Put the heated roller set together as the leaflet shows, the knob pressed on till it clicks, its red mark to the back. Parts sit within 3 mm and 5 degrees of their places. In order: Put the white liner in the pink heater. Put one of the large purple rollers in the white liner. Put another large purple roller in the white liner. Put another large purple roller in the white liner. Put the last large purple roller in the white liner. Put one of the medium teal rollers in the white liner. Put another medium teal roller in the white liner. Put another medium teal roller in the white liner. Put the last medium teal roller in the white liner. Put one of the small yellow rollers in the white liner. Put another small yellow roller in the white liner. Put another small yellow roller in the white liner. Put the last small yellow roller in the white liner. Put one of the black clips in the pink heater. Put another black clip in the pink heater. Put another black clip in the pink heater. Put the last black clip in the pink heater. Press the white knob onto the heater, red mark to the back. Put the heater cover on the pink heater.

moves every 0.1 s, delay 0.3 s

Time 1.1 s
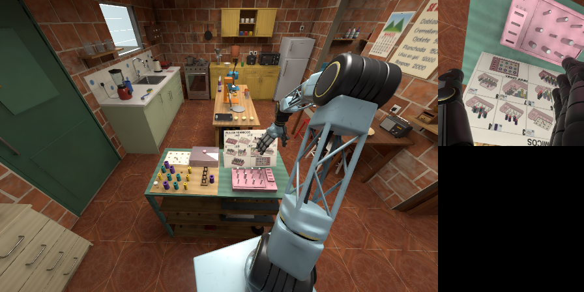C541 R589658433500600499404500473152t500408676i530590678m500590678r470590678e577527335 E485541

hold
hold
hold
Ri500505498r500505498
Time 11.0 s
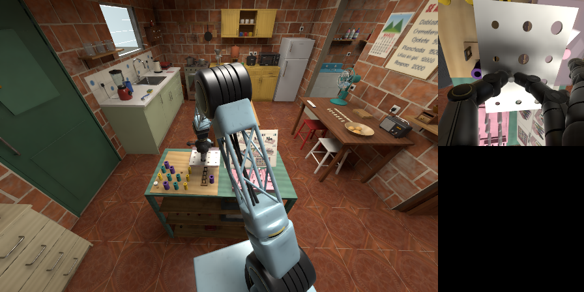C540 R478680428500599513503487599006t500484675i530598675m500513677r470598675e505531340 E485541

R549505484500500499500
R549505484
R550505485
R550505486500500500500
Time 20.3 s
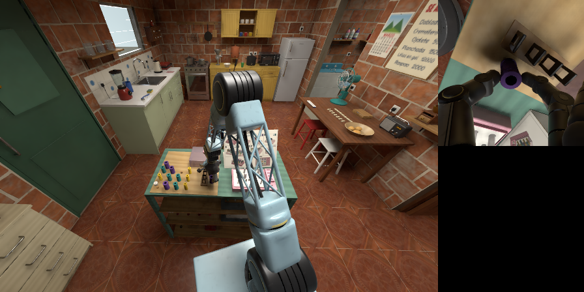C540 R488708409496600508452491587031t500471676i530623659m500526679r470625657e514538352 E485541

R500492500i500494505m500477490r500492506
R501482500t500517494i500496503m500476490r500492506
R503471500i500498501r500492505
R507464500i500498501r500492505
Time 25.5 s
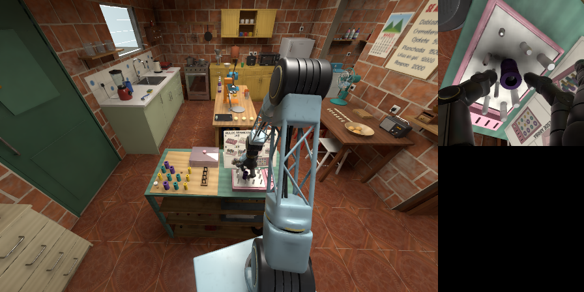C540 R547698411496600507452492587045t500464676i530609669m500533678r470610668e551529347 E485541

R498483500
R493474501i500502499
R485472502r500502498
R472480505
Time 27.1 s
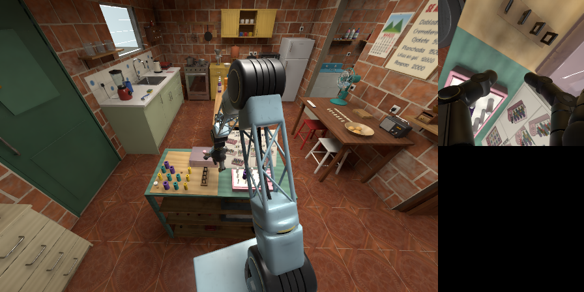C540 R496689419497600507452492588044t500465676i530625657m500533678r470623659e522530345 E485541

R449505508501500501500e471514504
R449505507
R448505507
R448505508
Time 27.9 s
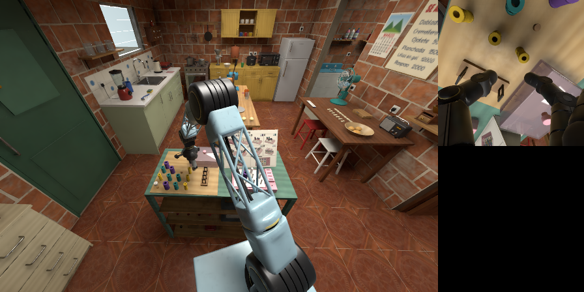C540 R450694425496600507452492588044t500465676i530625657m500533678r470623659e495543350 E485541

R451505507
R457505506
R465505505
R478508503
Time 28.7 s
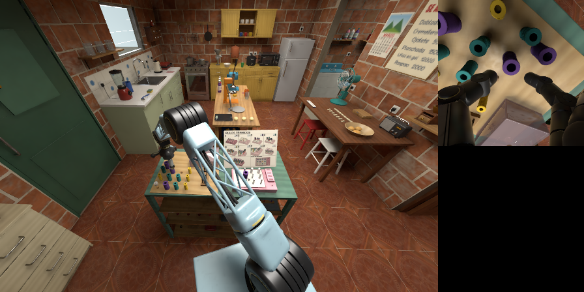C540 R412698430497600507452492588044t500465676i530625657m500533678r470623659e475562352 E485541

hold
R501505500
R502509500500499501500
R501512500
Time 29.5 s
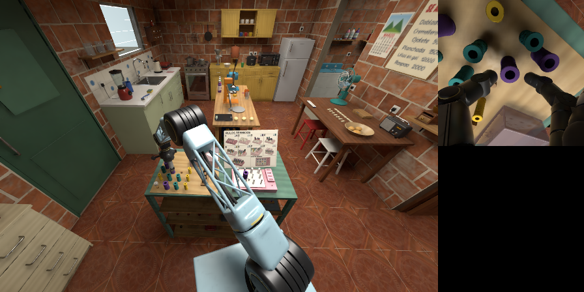C540 R411704431495600507452491587044t500465676i530625657m500533678r470623659e474565354 E485541

hold
R500500500
hold
Rt500502500m500498500r500502498
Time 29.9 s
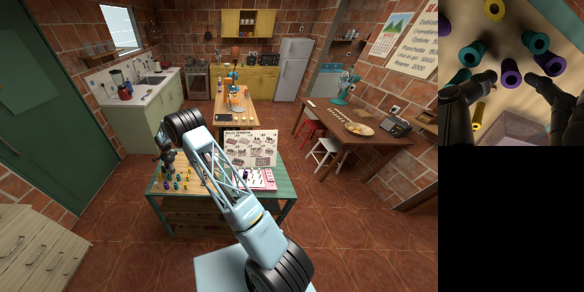C540 R411708431495600507452491587044t500465676i530625657m500533678r470623659e473568355 E485541

Rt500505500m500494500
hold
Rt500505500m500494500
Rt500505500m500494500
Rt500505500
Rt500503499m500495498r500502498
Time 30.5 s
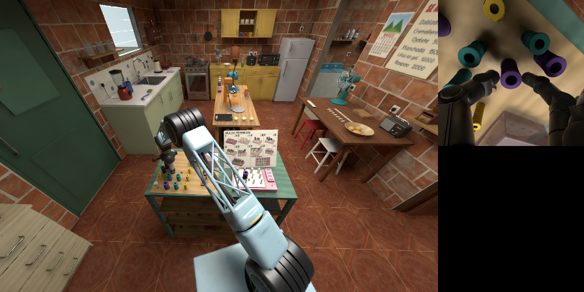C540 R411708431495600507452491587035t500469676i530625657m500528678r470622659e473568355 E485541

Rt500508497i500497503m500486495r500499501
Rt500514495i500493506m500477491r500495504
Rt500516494i500492507m500476490r500492506
R500498500t500516495i500492506m500475491r500491507
R500491500i500492506m500476491r500492506
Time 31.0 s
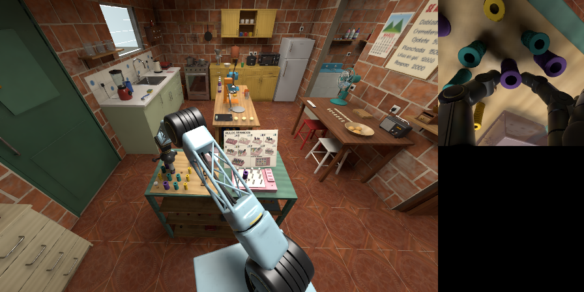C540 R411708431495600507452491587029t500472676i530624657m500525678r470621660e473568355 E485541

R501481500i500492506r500492505
R504468500i500492505r500495503
R508460499i500493504r500496502
R518458499500499500500i500496502r500494503
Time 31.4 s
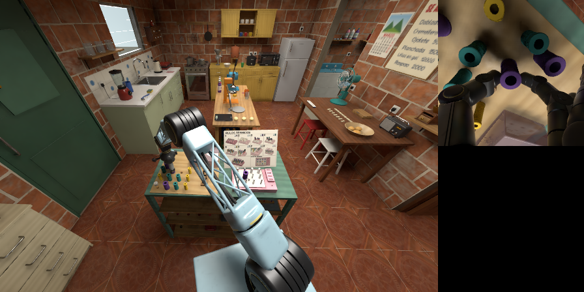C540 R411707430495600507452491587028t500473675i530614666m500524678r470612667e473567355 E485541

R530463498i500494503r500494503
R541473498500498499500i500493503r500494503
R549484497499497499500i500494503r500494503
R553492497499497500500i500494503r500495502
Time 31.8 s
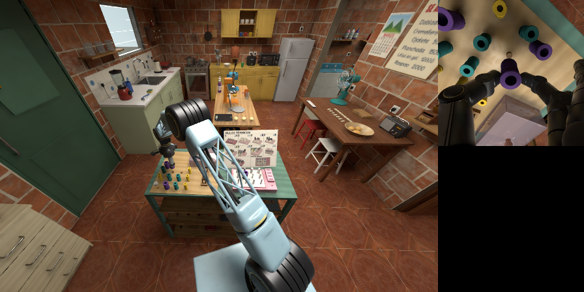C540 R415691431495600508451490587028t500473675i530605671m500524678r470605672e479556351 E485541

R554496498499498500500
R554498497499498500500i500496502r500497501
R554498497500497499500
R555498497500497499500
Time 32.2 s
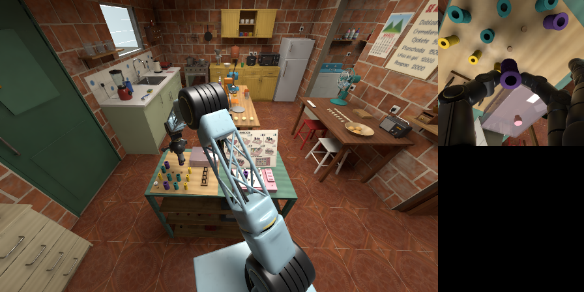C540 R436683429495600508448490585028t500473675i530598675m500524678r470597675e492544348 E485541

R555497497499498500500
R555498497499498500500
R555498497499497500500
R554498497500497499500
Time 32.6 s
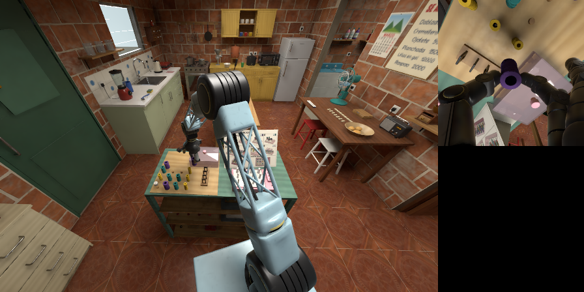C540 R459682428494600508444490583028t500473675i530595676m500524678r470595676e506536347 E485541

R555498497500498499500
R554497497499498500500
R555498496499497500500
R555498497
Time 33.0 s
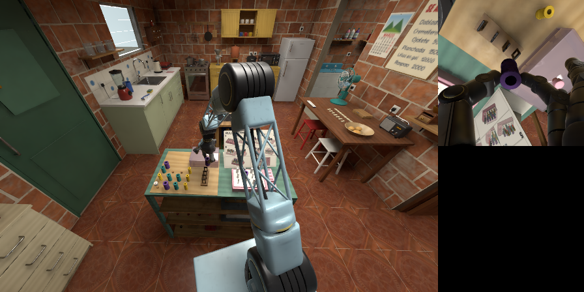C540 R483681427494600507441490580028t500473675i530595677m500524678r470595676e519531346 E485541

R554498497500498499500
R554498496499497500500
R555497497499497500500
R555497497500498500500
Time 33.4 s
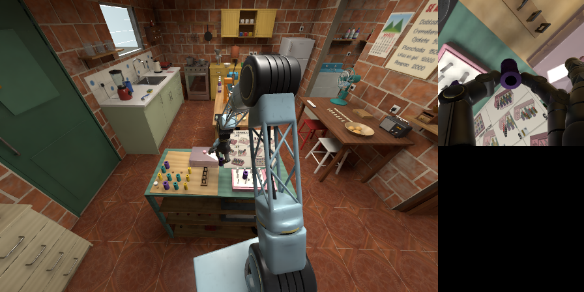C540 R507680426493600507438491578028t500473675i530595677m500524678r470595676e533527344 E485541

R554498497500498499500
R554498497500497499500
R553498497
R546499497499498500500
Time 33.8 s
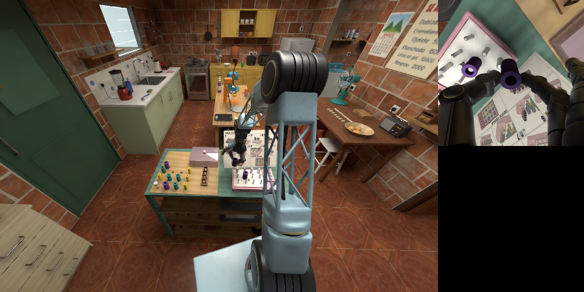C540 R531679424493600506435491575028t500473675i530595677m500524678r470595676e546525342 E485541

R536500497
R523505499500499499500
R512509500
R504507500
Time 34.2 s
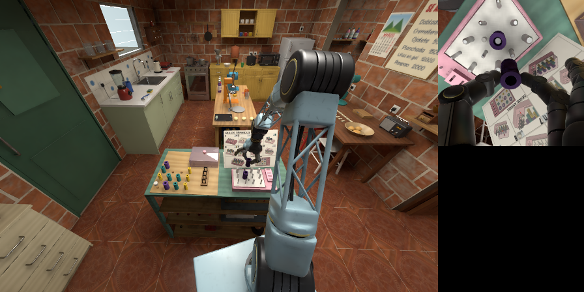C540 R554678423493600506432491573028t500473675i530595677m500524678r470595676e557525340 E485541

R501502500
hold
hold
hold
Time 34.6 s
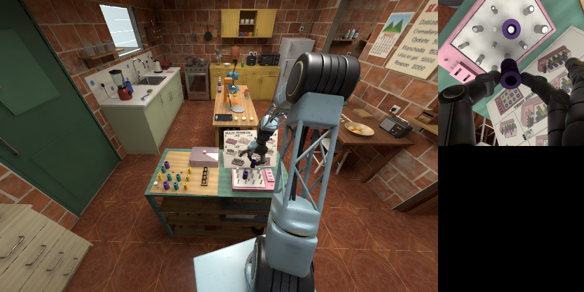C540 R561681423493600506431491572028t500473675i530595677m500524678r470595676e561526341 E485541

hold
R499505500
R499511500
R499512500
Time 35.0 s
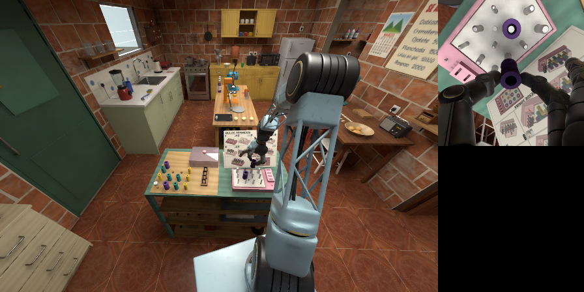C540 R561681423494600506431491572028t500473675i530595677m500524678r470595676e560526341 E485541

R499510500
R499509499
R500509500
R500513500
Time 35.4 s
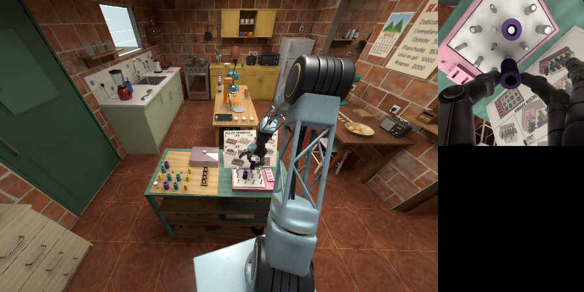C540 R560685423494600506431492572028t500473675i530595677m500524678r470595676e561528343 E485541

R500517500
R500519500
R500518500
R500514499
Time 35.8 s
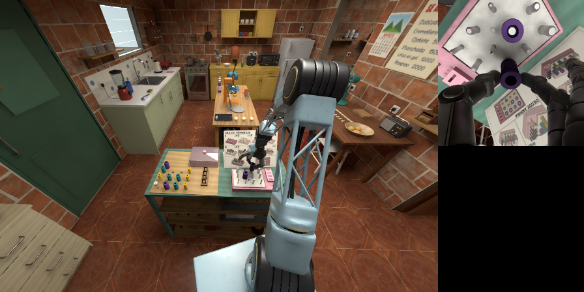C540 R560690423494600506431492572028t500473675i530595677m500524678r470595676e561530346 E485541

R500509499
hold
hold
hold
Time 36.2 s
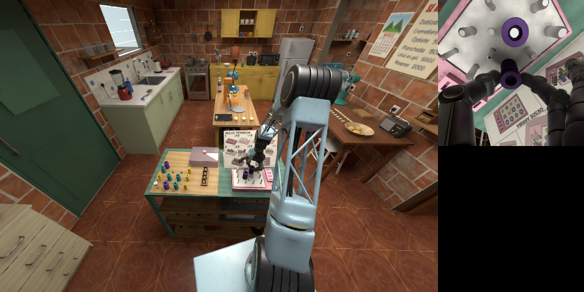C540 R560697423494600506431492572028t500473675i530595677m500524678r470595676e562534351 E485541

R500500500499500500500t500512496m500482494
Rt500504499m500494498
Rt500499500m500500501
Rm500501500
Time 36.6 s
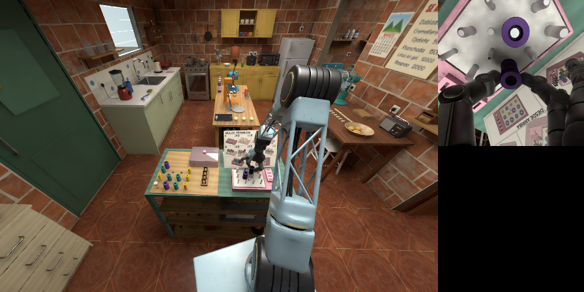C540 R560698423494600506431492572028t500473675i530595677m500524678r470595676e562534351 E485541

Rt500499500
Rt500499500m500500499
Rt500497500m500502500
Rt500493500i500510495m500507500r500510495
Ri500517491m500507500r500517491
Rt500497500i500519489m500505500r500517490
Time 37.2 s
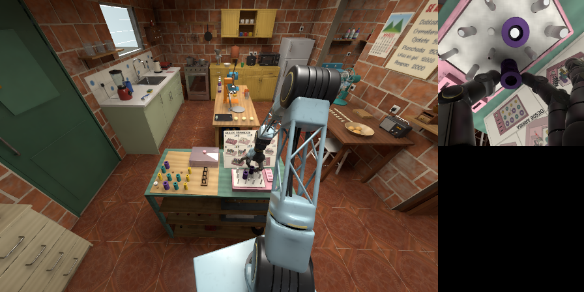C540 R560698423494600505431492572032t500471676i530595677m500526678r470595676e562535352 E485541

R500499500i500516489r500516489
R500491500i500512491r500513490
R498482499i500510492r500510493
R492474498r500506495
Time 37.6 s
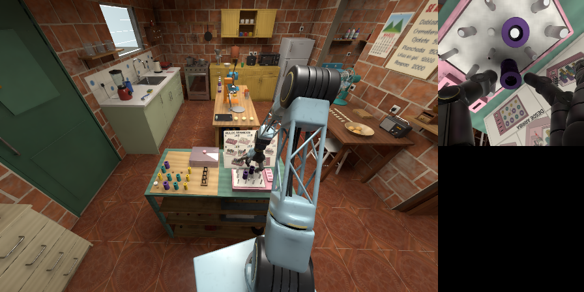C540 R560698423494600505431492572044t500465676i530610669m500533678r470609669e562535352 E485541

R484472497i500503497r500503497
R470480495
R458491493r500503497
R451499492i500504497r500503497
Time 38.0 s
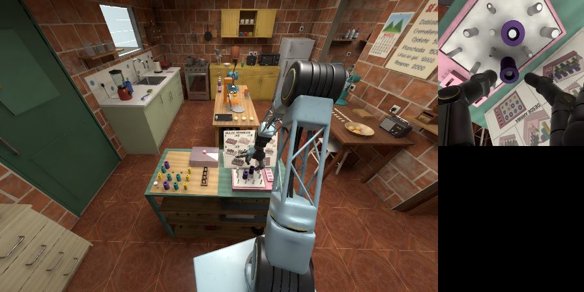C540 R559691423494600505432492572045t500465676i530623659m500533678r470624658e560531347 E485541

R448503492r500503497
R448505491i500503497
R447505491i500501499r500503497
R447504491501500500500r500503497
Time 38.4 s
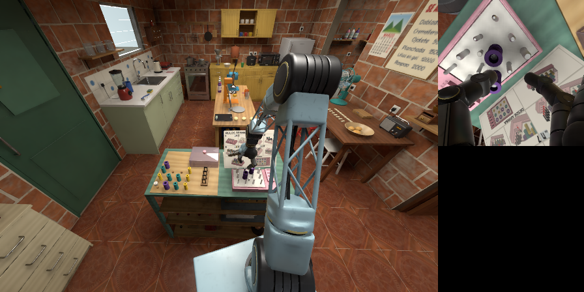C540 R542686420494600505432492572045t500465676i530622659m500533678r470619662e551527343 E485541

R447504491
R447504490
R447505491
R447505491r500506495
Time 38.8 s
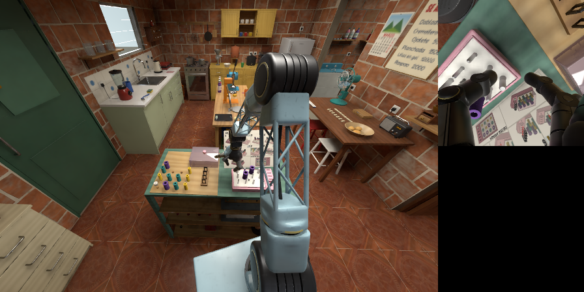C540 R519688416494600505432492572045t500465676i530625656m500533678r470616664e538526343 E485541

R447504491
R448504491
R448505491r500505496e468506497
R447505491r500505496e467507496
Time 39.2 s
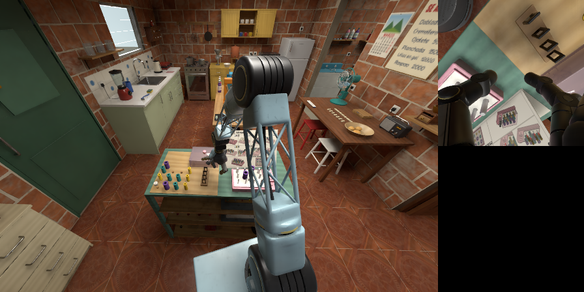C540 R496690411495600506432492573045t500465676i530625657m500533678r470616664e525528343 E485541

R447504490r500505496e468508496
R448504491r500504496
R448504491
R447505491
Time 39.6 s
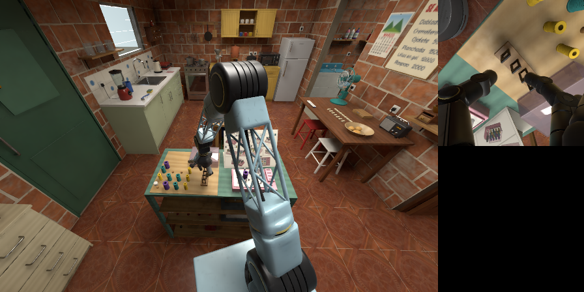C540 R473692407495600505432492573045t500465676i530625657m500533678r470621661e511530342 E485541

R447505491501499501500
R448504491
R448504491
R448504491
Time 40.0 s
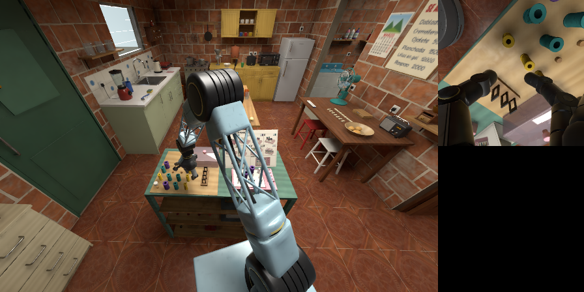C540 R449694403495600505432492573045t500465676i530625657m500533678r470624657e497535340 E485541

R449505491
R455504492
R464504494
R477508496
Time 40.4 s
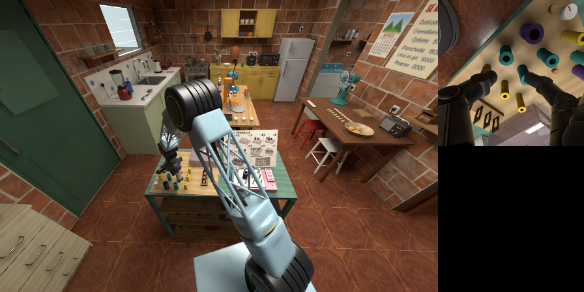C540 R426696399494600506431492572045t500465676i530625657m500533678r470624657e484541338 E485541

R489511498
R496508499
hold
hold
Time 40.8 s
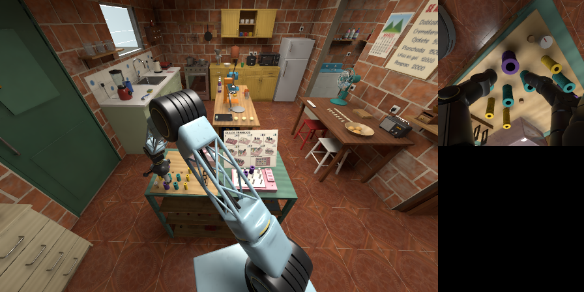C540 R411698396495600506431492572045t500465676i530625657m500533678r470624657e474547337 E485541

hold
R501504499
R502509499
R502513499
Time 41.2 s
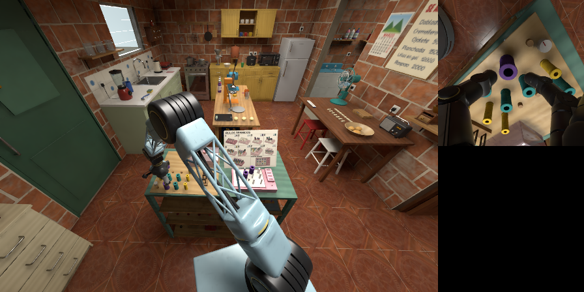C540 R409700396494600506431491572045t500465676i530625657m500533678r470624657e473548337 E485541

R502513500
R501511500
R500509500
R500505500
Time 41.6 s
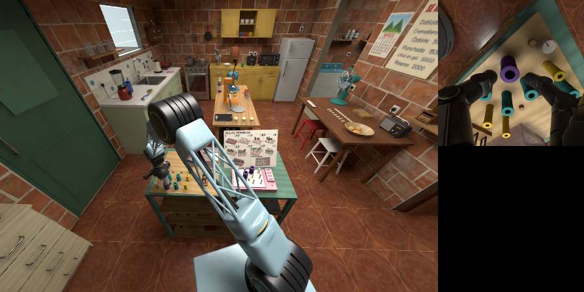C540 R410704396494600506431491572045t500465676i530625657m500533678r470624657e472550338 E485541

hold
hold
Rt500501500m500498500
Rt500505500m500495500
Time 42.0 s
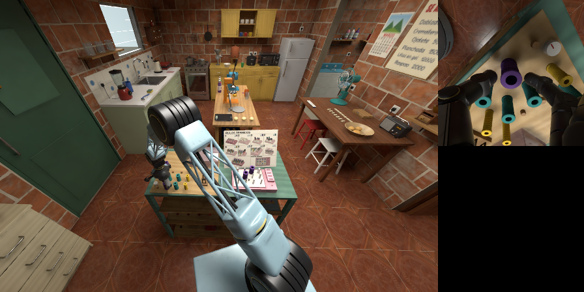C540 R410708396494600506431491572045t500465676i530625657m500533678r470624657e471552339 E485541

Rt500508500m500492500
Rt500505500m500495500
Rt500505500m500495500
Rt500502499i500499501m500495498
Rt500508497i500494505m500486495r500495505
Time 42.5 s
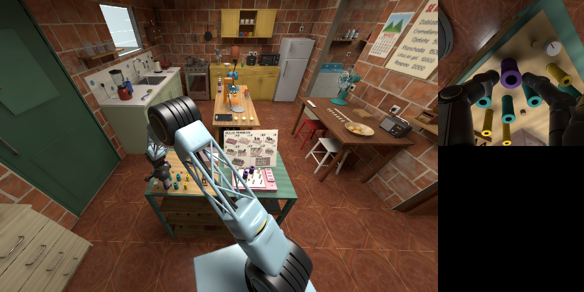C540 R410708396494600506431491572034t500470676i530625657m500528678r470624657e471552339 E485541

Rt500514495i500493506m500477491r500493506
R500499500t500516494i500492506m500476491r500493506
R500491500t500516495i500492506r500492506
R500481500i500492506m500477492r500492506
R503470500i500492505r500492506
